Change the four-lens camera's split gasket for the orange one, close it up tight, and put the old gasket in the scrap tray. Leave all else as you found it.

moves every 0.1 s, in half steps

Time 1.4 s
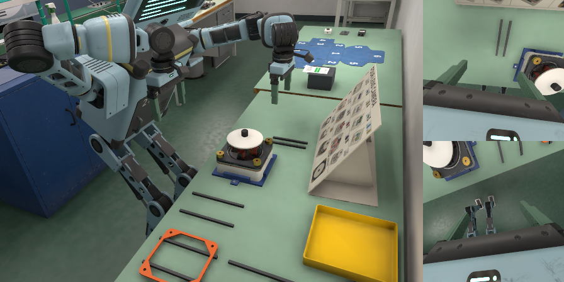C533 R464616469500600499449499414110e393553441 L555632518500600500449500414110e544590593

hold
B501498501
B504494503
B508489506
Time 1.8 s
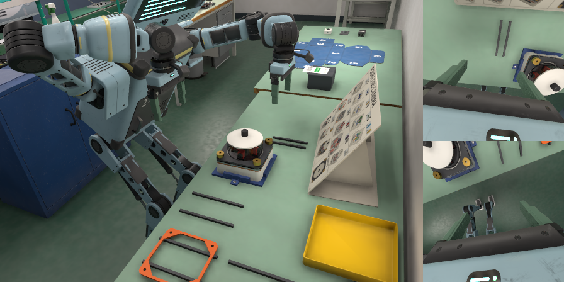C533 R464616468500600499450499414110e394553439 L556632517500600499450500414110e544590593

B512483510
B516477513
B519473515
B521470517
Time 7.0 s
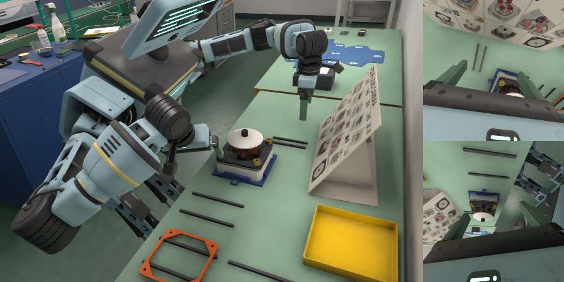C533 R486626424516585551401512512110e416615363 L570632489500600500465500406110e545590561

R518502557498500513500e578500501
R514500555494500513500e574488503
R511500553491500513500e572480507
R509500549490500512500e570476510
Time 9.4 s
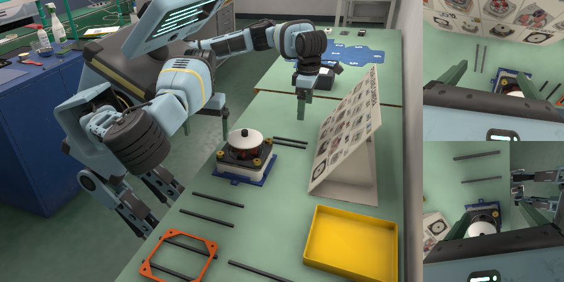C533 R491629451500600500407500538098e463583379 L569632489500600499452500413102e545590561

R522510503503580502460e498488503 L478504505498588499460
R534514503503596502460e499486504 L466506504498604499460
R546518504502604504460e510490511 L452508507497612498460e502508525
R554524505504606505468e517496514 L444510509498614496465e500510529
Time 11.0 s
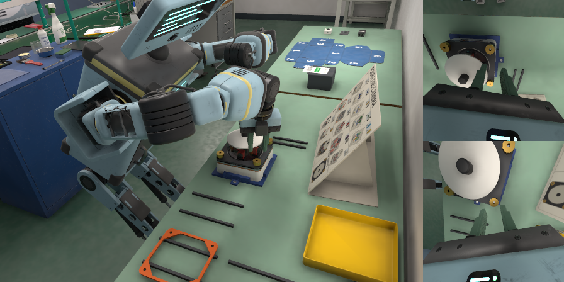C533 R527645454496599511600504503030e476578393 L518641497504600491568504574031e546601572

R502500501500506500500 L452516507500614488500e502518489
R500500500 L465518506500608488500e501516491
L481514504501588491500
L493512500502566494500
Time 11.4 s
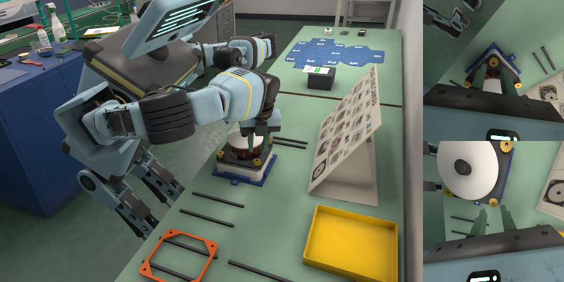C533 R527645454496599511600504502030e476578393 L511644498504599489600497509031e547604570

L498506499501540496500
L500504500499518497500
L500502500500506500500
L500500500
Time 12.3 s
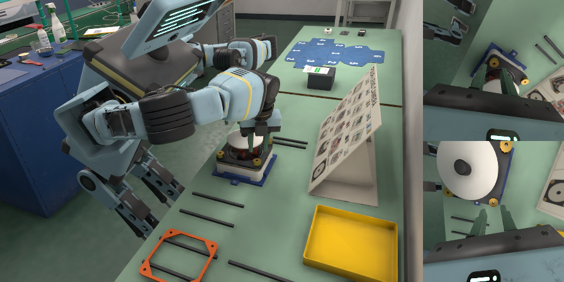C533 R527646454496599511600504500030e476578393 L511646498504599488600495495031e547606570

R501530503499520504500 L503536495500504500500
R499538504499526504500 L504540493501504498500
R499538504499520502500 L503536495
R499534504500510500500 L502528497502500501497
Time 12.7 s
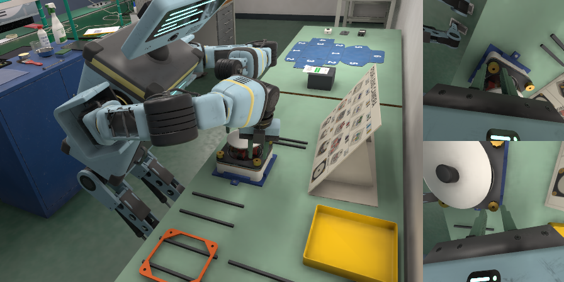C533 R527653455496599511599506485030e478580393 L512654497504599489600495492031e547611570

R499526502 L500522500511500505500
R499520502498500499497 L500516500522500507500
R500518500486500496500 L499508497517500507500
R500516500477500492500
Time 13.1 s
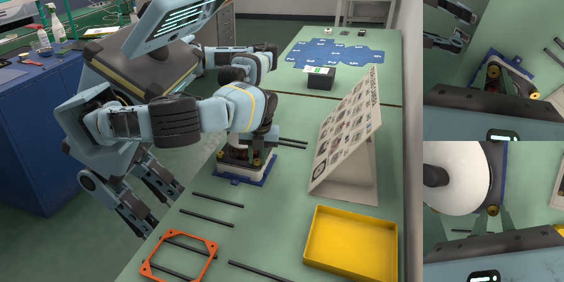C533 R527658455497600508599504483027e480581395 L512658496500600500600500492028e547613565

R501508503483500493500 L501500503
hold
hold
hold
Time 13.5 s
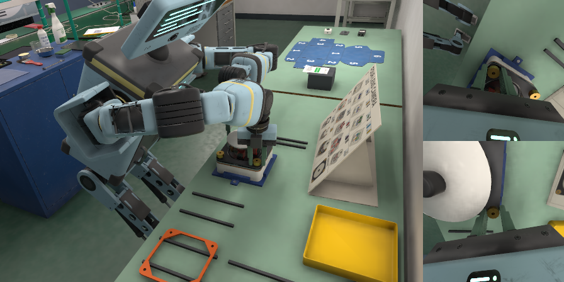C533 R527659455500600500599500483027e481579398 L512658497500600500600500492028e547613565

hold
L500500500
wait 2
R500500500500500500472 L500500500500500500472
hold
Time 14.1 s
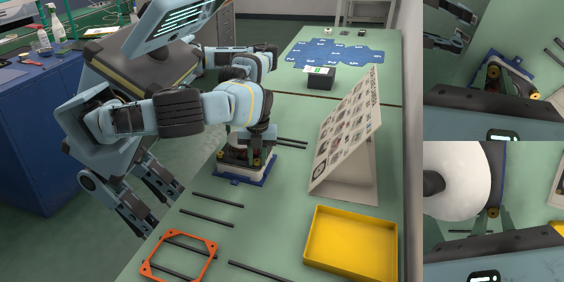C533 R527659455500600500599500483026e481579398 L512658497500600500600500492027e547613565

hold
R500500500
R500500500500474500500 L500500500500474500500
R500500500500428500500 L500500500500428500500
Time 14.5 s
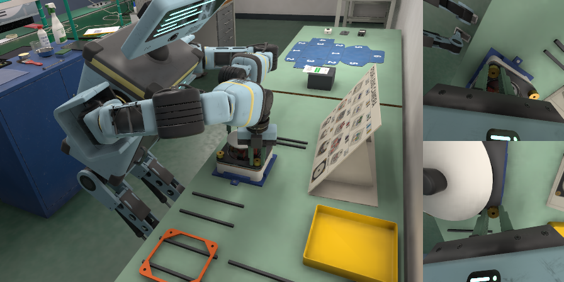C533 R527659455500600500599500486023e481580398 L512658497500600500600500494022e547613565

R499500502500396500500 L500500500500394500500e500492500
R499500502498384499500 L500500500500384500500
R499500502498382499500e502516494 L500500500502382501500
R499500502501382498500 L500500500502382501500
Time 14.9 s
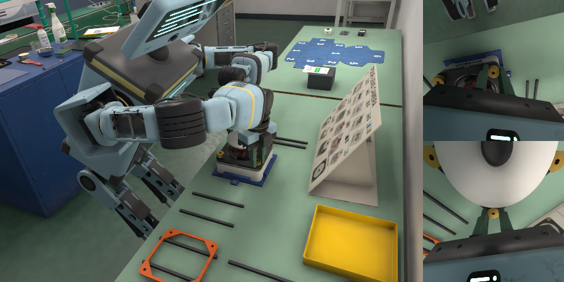C533 R527659456500600499574500567022e482584396 L512658497500600500568500574022e547612565

R497500501501384498500 L502500501500384500500
R497500501500384500500e500514493 L502500501501384498500e500494500
R500500500500382500500 L502500501503382499500
R500500500500382500500e501512496 L500500500502382501500
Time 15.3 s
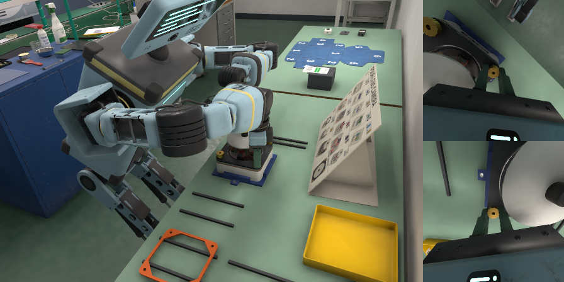C533 R527659456500600500496500600022e482588395 L512658497500600500487500599022e547611565

R500500500500382500500 L500500500500384500500
R500500500501384498500 L500500500502384501500e499492497
R500500500501384498500 L499500502502382501500
R498500499500382500500e501510498 L499500502502382501500
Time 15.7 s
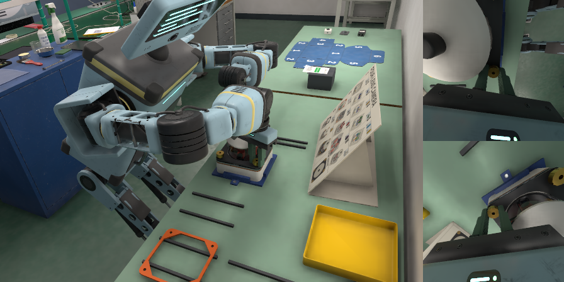C533 R527659456500600500420500560022e482591394 L512658497500600499415500552022e547610565

R501500498500384500500 L499500502502384501500
R501500498500384500500e499506497 L499500502502384501500
R501500498501384498500 L499500502502384501500
R501500498501382498500 L499500502502384501500e500492500
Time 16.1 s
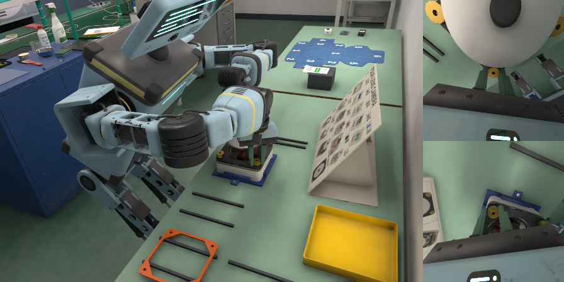C533 R527659456500600500403500477022e482593393 L512658496501600499405500468022e547610565

R501502498501384498500 L499500502502384501500
R501502498499384497500 L499500502502384501500
R501500498499384497500e499506497 L499500502502382501500e499494497
R501500498501384498500 L499500502502384501500
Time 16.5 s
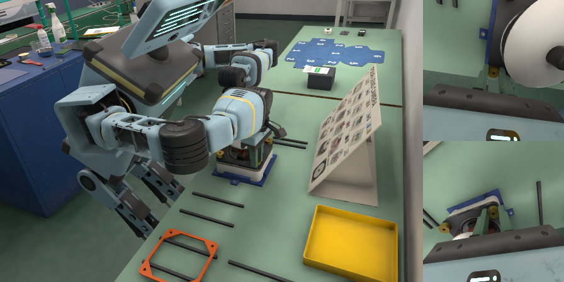C533 R526659456500600500455500411022e483595393 L512658497501600500464500407022e547609565

R503502499501382498500 L497500501502382501500
R503502499501384498500e499506497 L497500501500384500500
R503502499501410498510 L499500502500410500510
R503502499501456498505 L500500500500456500505
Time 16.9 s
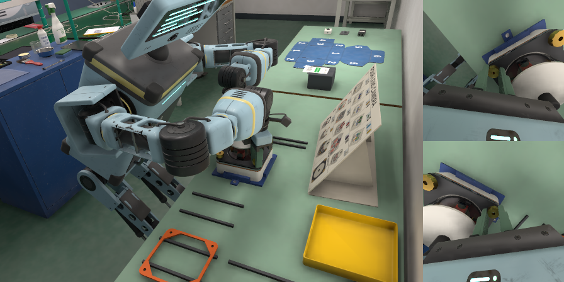C533 R527659456500600500534500406027e483597393 L512658497501600500542500409023e547608565

hold
R499500502
R499496502507526504504 L500498500494526498504
R500492500517570511500 L500494500482572491500e499498531
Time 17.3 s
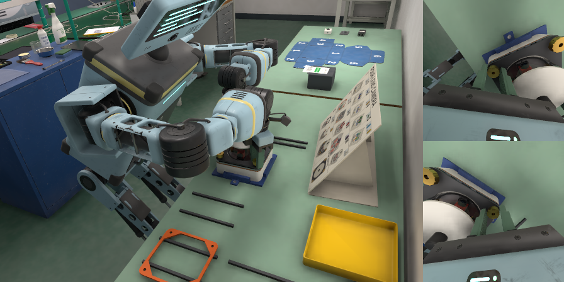C533 R527659456499600502532502405031e482598392 L512657497501600498540498408027e547608566

R500494500517604514500 L500494500482604488500
R500498500508614513500e491492492 L499496502492614487500
R500500500498614513500 L500500500502614487500
R500498500496616514500 L500500500504614486500e499494497
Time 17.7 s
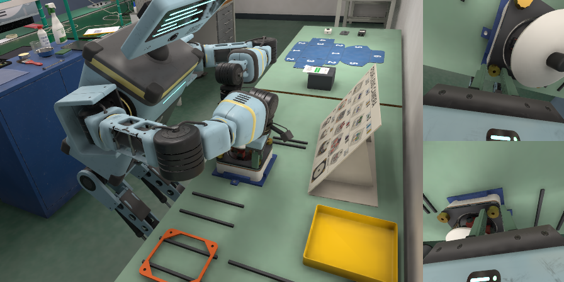C533 R527658456496599511452508413031e480597390 L512656497504599488460491409031e547608571

R500500500496614514500 L500500500504614486500
R500500500496614514500 L500500500504616486500
R500500500496616514500e499482504 L500500500506616487500e502496501
R500500500496616514500 L500500500506614487500
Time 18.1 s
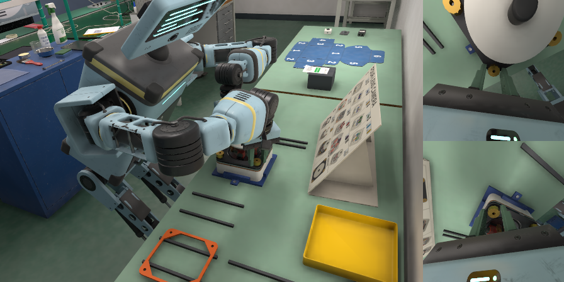C533 R527658456496599511402498480031e480594390 L512657497504599489404501471031e547608571

R499500502496616514500 L500500500504616486500
R500500500496614514500e501480506 L500500500504616486500e500494500
R500500500496614514500 L500500500506616487500
R500498500496616514500 L500500500506614487500
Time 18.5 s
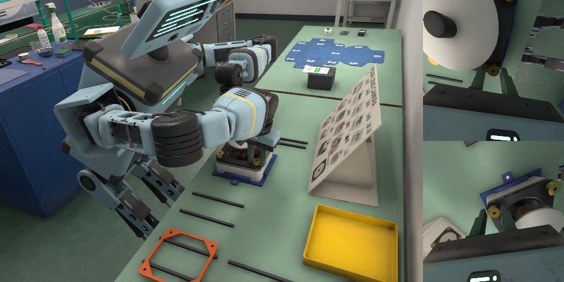C533 R527658456496599512422490562031e480590391 L512656497505599489417510555031e547607570

R500500500496614514500e498478506 L500500500503614488500
R502500501496614514500 L500500500503616488500
R500500500496614514500 L500500500504614486500e500492500
R500500500496616514500 L500500500504614486500
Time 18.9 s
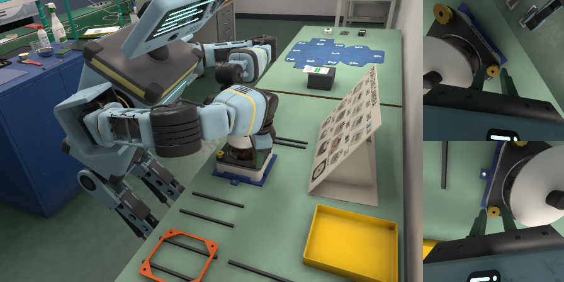C533 R527658456496599512498488599031e479585392 L512657497504599489489512599031e547606571

R500500500496616514500e498472511 L500500500504616486500
R500500500495614516500 L500500500506616487500
R500498500495616516500 L500500500506616487500
R500500500496616514500 L500500500503614488500e499496502
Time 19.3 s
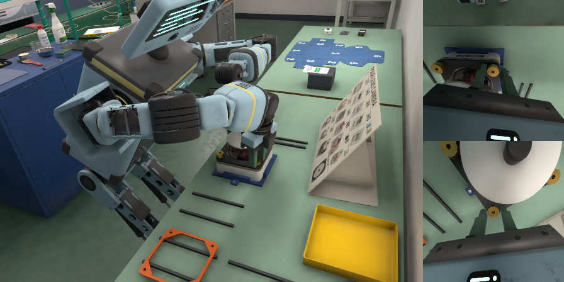C533 R527658456496599511576496565031e479579395 L512657497504599489570505572031e547606570

R502502501492610509496e499452531 L500502500507610493496
R501504503482602502500 L500504500517604499500
R500504500478588497500 L500506500522588503500
R500504500487552498500 L500504500513552502500
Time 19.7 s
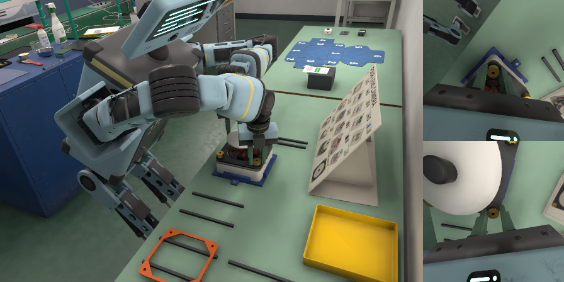C533 R527659456500600502600500495027e480569404 L512657497500600498600500504027e547605566

hold
R500500500500502500500 L500500500500502500500
hold
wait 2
R500500500500500500473 L500500500500500500473
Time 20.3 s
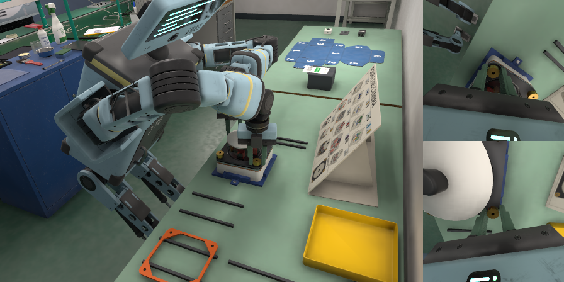C533 R527659456500600500599500487027e480568405 L512658497500600500600500496027e547606566

hold
hold
hold
R500500500500488500500 L500500500500488500500
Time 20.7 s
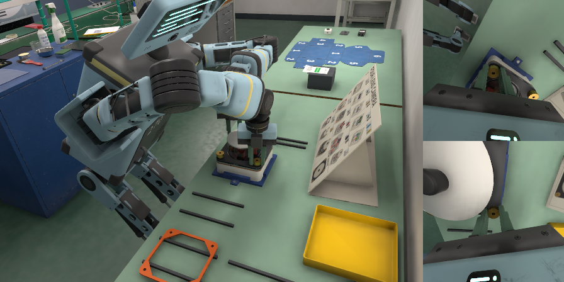C533 R527659456500600500599500487023e480568405 L512658497500600500600500496024e547606566

R500500500500446500500e504532476 L500500500500446500500
R500500500498404499500 L500500500500404500500e498488499
R500500500498386499500 L500500500500386500500
R500500500501384498500 L500500500500384500500
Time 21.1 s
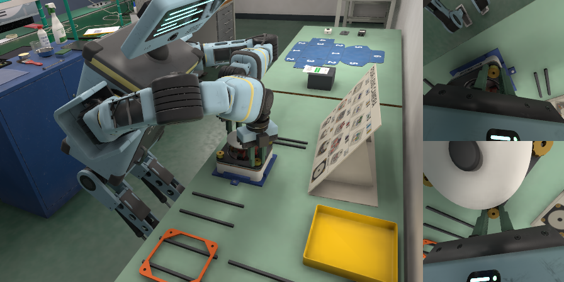C533 R527659456500600500589500545023e481574401 L512658497500600500585500553024e547604566

R500500500501384498500 L500500500502384501500e499492497
R500500500501382498500e500520488 L500500500502382501500
R500500500501382498500 L502500501502382501500
R500500500501384498500 L502500501501384498500
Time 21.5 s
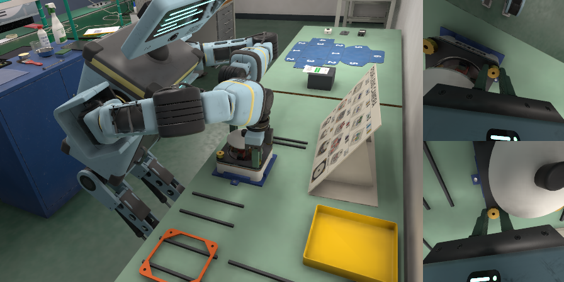C533 R527659456500600500522500598023e481579398 L512658497500600499513501599024e547603566

R500500500501384498500 L502500501503384499500
R500500500501384498500e499518490 L502500501503384499500e499490497
R500500500501384498500 L500500500502384501500
R500500500501382498500 L499500502502382501500
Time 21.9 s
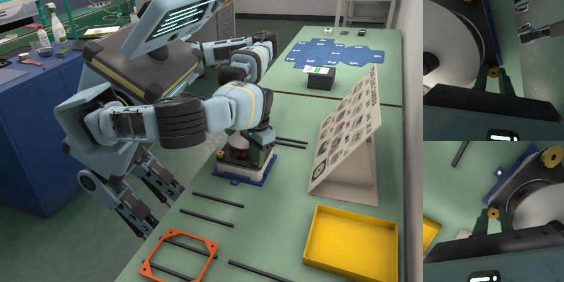C533 R527659456500600500439500579023e482584396 L512657497500600500432500573024e547601566

R500500500500384500500e500514493 L499500502502384501500e500488500
R498500499500384500500 L499500502502384501500
R498500499501382498500e501514496 L499500502502382501500
R500500500501384498500 L499500502502384501500
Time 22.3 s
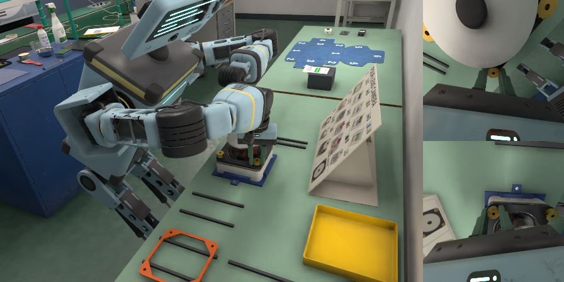C533 R527659456500600500400500503023e482588394 L512657496501600499400500494024e547599566

R500500500499384497500 L499500502502384501500e498488499
R500502500499384497500 L499500502502384501500
R500502500501382498500e499512494 L499500502502382501500
R498502499500382500500 L499500502502382501500e500488500
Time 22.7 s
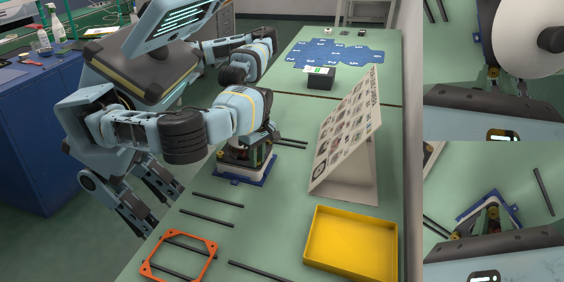C533 R527658456500600500434500425023e482591394 L512657497501600500441500420024e546597566

R498502499500382500500 L499500502500382500500
R498502499501384498500 L499500502500384500500
R498502499501384498500e499510497 L499500502500384500500e499488502
R498502499500394500510 L497500501500394500510
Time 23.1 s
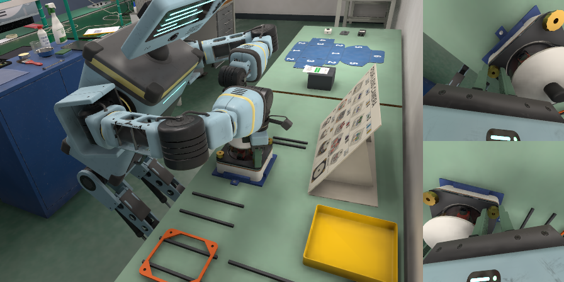C533 R527658456500600500516500401023e482593393 L512657497500600500525500403024e546595566

R498502499500436500504 L497500501500438500504
R498500503503488502500 L501498498497490498500
R499496502512550508503 L504496498487548494500
R500492500520594513500e483506479 L502492501480592487503e500504540
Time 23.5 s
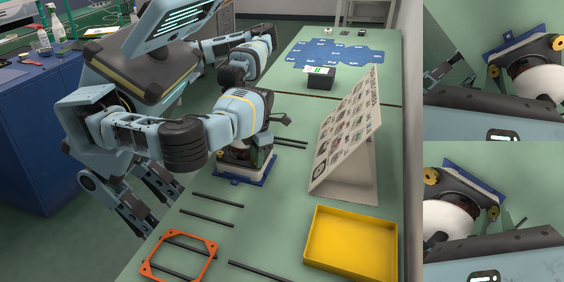C533 R526658456499600502535502406027e482595392 L512657497501600498543498410028e546595567

R501494498513612513500e485496486 L499494502487612487500e499500528
R500496500501616513500 L498498499499616487500
R502500501496614514500 L501500498504616486500
R502502501496614514500e499480504 L500500500504616486500e498502499
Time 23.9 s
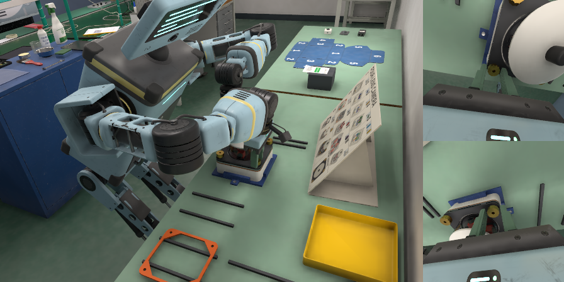C533 R527658456496599511444507417030e480593390 L512656497505599488452492413031e546596571

R500500500496614514500 L500500500505614489500
R497498501496616514500 L500500500506614487500e499498497
R500500500496616514500 L500500500504616486500
R500500500496614514500e498478506 L500500500504616486500
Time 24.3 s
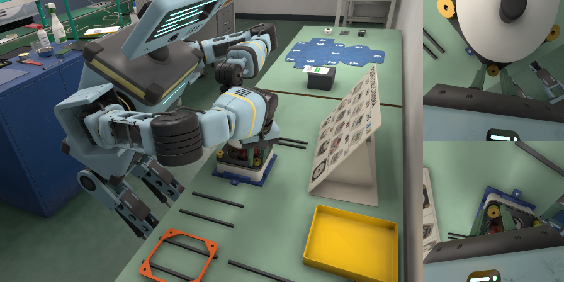C533 R527658456496599511402498479030e480589391 L512656497504599489405501470031e546596571

R500500500496614514500 L500500500504614486500
R502498501496616514500 L500500500506616487500e500498500
R500500500496616514500 L500500500506616487500
R500500500496616514500e498472511 L500500500503614488500
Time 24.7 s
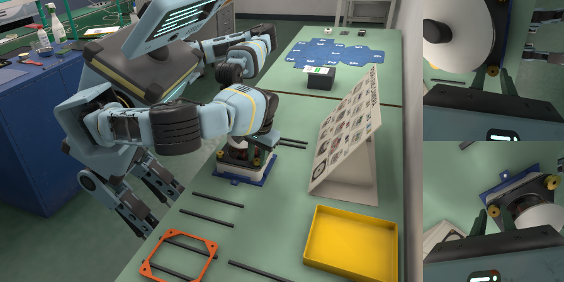C533 R527658456496599512429489569030e479584393 L512656497505599489423510562031e546596571

R500500500496614514500 L500502500503614488500
R500500500496614514500 L500500500504616486500e502500501
R500500500496616514500 L500500500504616486500
R500500500496616514500e500468519 L500500500504616486500e500496500
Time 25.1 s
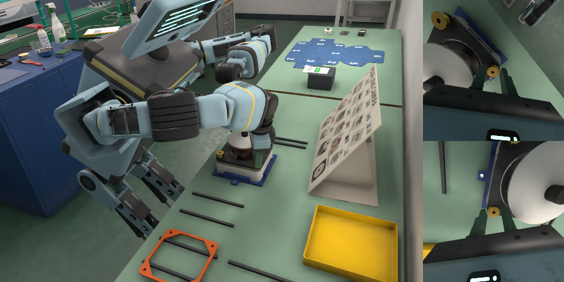C533 R527658456496599512508489599030e479578395 L512656497504599488499512599031e546597571

R500500500495614516500 L500500500504614486500
R502498501496614514500 L500500500504614486500
R502500501496614514500 L500500500506616487500
R500500500494614513497e497460529 L500500500507614490497e499498497
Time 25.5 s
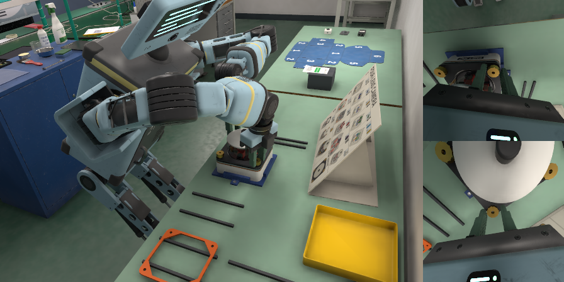C533 R527658456496599512581497558030e478572399 L512656497505599489576504565031e546598571

R500504500485608505500 L500504500514606497500
R500506500477598499500 L500506500522598503500
R500504500482566498500 L500506500518566502500
R500502500494526498500 L500502500506528502500
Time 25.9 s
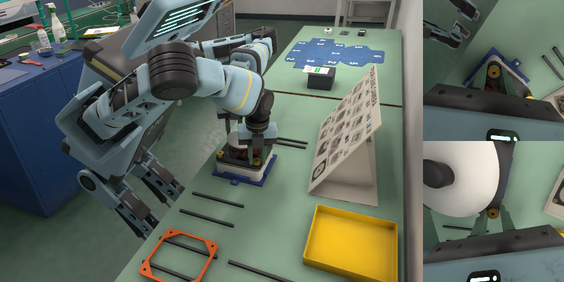C533 R527658456500600500600500494027e479561411 L512657497500600499600500503028e546598566

L500500500
R500500500500500500500
hold
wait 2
R500500500500500500472 L500500500500500500472
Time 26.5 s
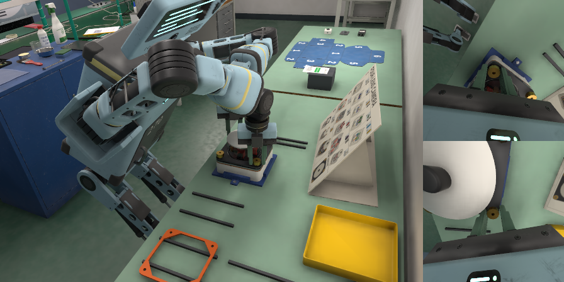C533 R527659456500600500600500491027e479561411 L512657497500600500600500500028e546598566

hold
hold
hold
R500500500500482500500e502518482 L500500500500482500500
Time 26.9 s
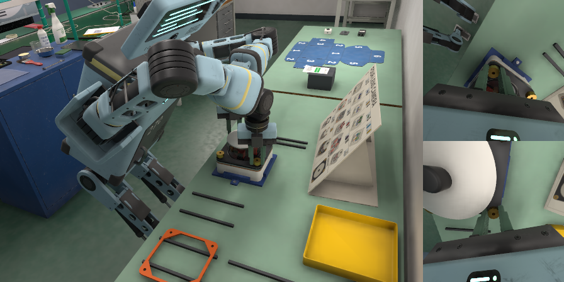C533 R527659456500600500600500491022e479561411 L512657497500600500600500500022e546598566

R497500501500436500500e510566442 L500500500501436498500e498488499
R498500499500398500500e511582433 L500500500501398498500
R499500497500386500500 L500500500500386500500
R501500498500384500500 L502500501500384500500e497488501
